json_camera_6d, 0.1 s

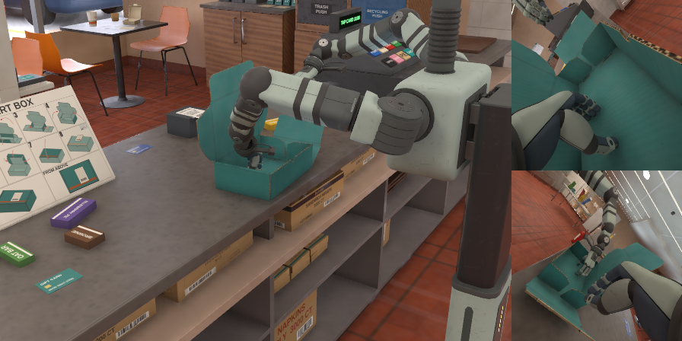R 144 -214 1877, -16 97 16, -57 4 -82, 1, tips 12 31 103, 14 44 105, 4 46 105, -11 48 103. L -2 18 1744, 1 92 40, -23 39 -89, 50, tips 13 -7 104, 17 -70 105, 3 -70 105, -10 -71 102. Base. Camera 1654, -2 -92 -39
{"right": {"position": [0.144, -0.214, 1.877], "rotation": [0.805, 0.222, -0.551, -0.572, 0.040, -0.819], "gripper": 0.001, "thumb": [0.012, 0.031, 0.103], "index": [0.014, 0.044, 0.105], "middle": [0.004, 0.046, 0.105], "ring": [-0.011, 0.048, 0.103]}, "left": {"position": [-0.002, 0.018, 1.744], "rotation": [0.973, 0.087, -0.214, -0.231, 0.390, -0.891], "gripper": 0.050, "thumb": [0.013, -0.007, 0.104], "index": [0.017, -0.070, 0.105], "middle": [0.003, -0.070, 0.105], "ring": [-0.010, -0.071, 0.102]}, "base": [0.000, 0.000, 0.000]}

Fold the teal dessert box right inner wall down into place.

{"right": {"position": [0.159, -0.212, 1.907], "rotation": [0.804, 0.215, -0.554, -0.539, -0.127, -0.833], "gripper": 0.011, "thumb": [0.012, 0.026, 0.104], "index": [0.015, 0.051, 0.105], "middle": [0.004, 0.051, 0.105], "ring": [-0.011, 0.053, 0.102]}, "left": {"position": [-0.002, 0.029, 1.746], "rotation": [0.973, 0.083, -0.216, -0.231, 0.387, -0.893], "gripper": 0.049, "thumb": [0.013, -0.008, 0.104], "index": [0.017, -0.069, 0.105], "middle": [0.004, -0.070, 0.105], "ring": [-0.010, -0.072, 0.102]}, "base": [0.000, 0.000, 0.000]}
